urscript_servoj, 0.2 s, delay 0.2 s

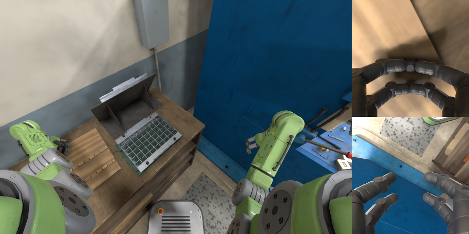R joints 35 -14 52 78 110 159 -3, 384 -410 107, 0 0 -100, 22 97 0, 40, tips 18 -28 146, 18 28 147, -18 28 147, -18 -28 147. L joints 54 38 18 30 148 102 -76, 406 662 10, 0 0 -100, 99 17 0, 10, tips 17 12 130, 18 -13 130, -18 -5 130, -18 5 130. Torso joints 799. Base. Head 0 53. Camera 98 11 778, 60 -1 -80, 0 -100 1
servoj([0.6175, -0.2470, 0.9094, 1.3670, 1.9193, 2.7822, -0.0437]) # right
rq_move(174) # right
set_thumb([0.018, -0.028, 0.146]) # right
set_index([0.018, 0.028, 0.147]) # right
set_middle([-0.018, 0.028, 0.147]) # right
set_ring([-0.018, -0.028, 0.147]) # right
servoj([0.9471, 0.6597, 0.3075, 0.5159, 2.5845, 1.7789, -1.3320]) # left
rq_move(236) # left
set_thumb([0.017, 0.012, 0.130]) # left
set_index([0.018, -0.013, 0.130]) # left
set_middle([-0.018, -0.005, 0.130]) # left
set_ring([-0.018, 0.005, 0.130]) # left
set_torso([0.799])
set_base([0.000, 0.000, 0.0000])
set_head([0.0000, 0.9332])

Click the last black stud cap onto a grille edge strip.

servoj([0.9475, 0.6252, 0.3614, 0.5371, 2.5588, 1.8341, -1.3582]) # left
rq_move(254) # left
set_thumb([0.018, -0.005, 0.118]) # left
set_index([0.018, 0.014, 0.111]) # left
set_middle([-0.018, 0.020, 0.109]) # left
set_ring([-0.018, -0.021, 0.109]) # left
set_base([0.000, 0.000, 0.0001])
